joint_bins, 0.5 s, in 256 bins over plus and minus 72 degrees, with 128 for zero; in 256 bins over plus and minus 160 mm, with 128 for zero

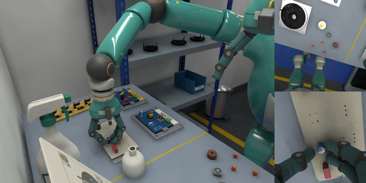R joints -49 136 55 79 -63 63 40, 538 -423 30, 0 0 -100, -91 42 0, 14, tips 0 -16 144, 12 14 146, -12 15 146. L joints 145 32 -75 82 -64 98 -5, 431 -84 282, 0 0 -100, 0 -100 0, 126, tips 0 75 145, 12 -74 147, -12 -74 147. Torso joints 355. Camera 828 -15 435, -65 -62 -44, -68 73 -3

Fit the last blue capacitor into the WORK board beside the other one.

128 128 128 128 128 128 128 9 128 129 129 128 125 129 128 125 129 128 128 128 128 128 128 128 255 128 128 128 128 128 128 128 128 128 128
